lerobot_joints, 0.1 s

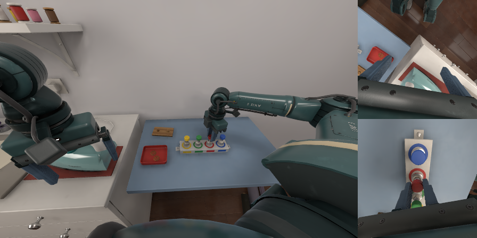R joints 76 78 -82 113 -95 86 136, 387 -370 84, 0 0 -100, -98 18 0, 24. L joints 104 31 -80 117 -72 99 -91, 343 75 247, 0 0 -100, 0 100 0, 110. Torso joints 357. Base. Camera 106 -41 499, 70 -38 -61, -48 -88 0
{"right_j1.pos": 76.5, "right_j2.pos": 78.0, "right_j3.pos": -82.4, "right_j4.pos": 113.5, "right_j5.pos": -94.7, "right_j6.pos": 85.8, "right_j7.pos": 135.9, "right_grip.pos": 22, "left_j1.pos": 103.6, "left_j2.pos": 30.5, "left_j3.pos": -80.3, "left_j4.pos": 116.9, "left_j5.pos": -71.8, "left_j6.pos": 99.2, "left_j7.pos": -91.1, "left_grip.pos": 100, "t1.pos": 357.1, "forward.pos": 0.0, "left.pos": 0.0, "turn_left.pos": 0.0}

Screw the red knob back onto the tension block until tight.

{"right_j1.pos": 78.1, "right_j2.pos": 77.7, "right_j3.pos": -84.2, "right_j4.pos": 113.4, "right_j5.pos": -94.7, "right_j6.pos": 86.0, "right_j7.pos": 163.2, "right_grip.pos": 15, "left_j1.pos": 103.6, "left_j2.pos": 30.5, "left_j3.pos": -80.3, "left_j4.pos": 116.9, "left_j5.pos": -71.8, "left_j6.pos": 99.2, "left_j7.pos": -91.1, "left_grip.pos": 100, "t1.pos": 356.9, "forward.pos": 0.1, "left.pos": 0.1, "turn_left.pos": 0.0}
